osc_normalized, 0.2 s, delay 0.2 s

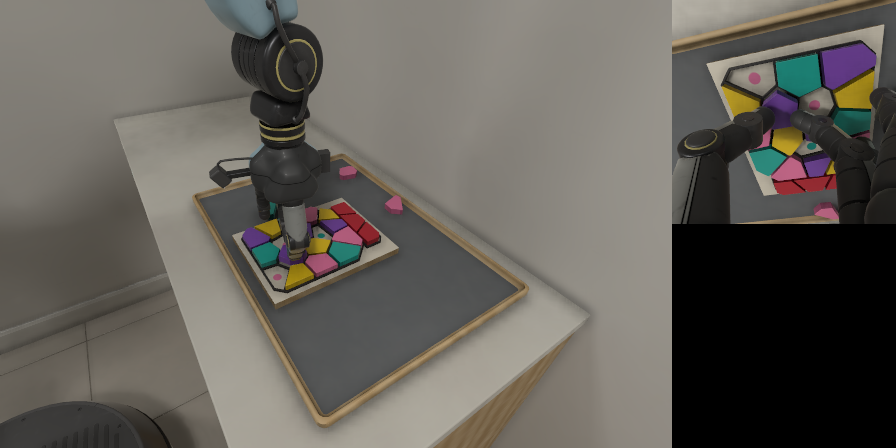R 648 -25 65, 0 0 -100, 15 99 0, 15, tips 0 -22 176, 30 95 176, 0 17 179, -30 94 176. Camera 509 -448 444, 37 70 -62, 89 -45 2

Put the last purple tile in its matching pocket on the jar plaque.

[0.004, 0.001, -0.012, 0.000, 0.000, 0.000, 0.99, 0.000, -0.006, 0.003, 0.000, 0.000, 0.000, 0.000, 0.006, 0.003, 0.000, 0.000, 0.000]
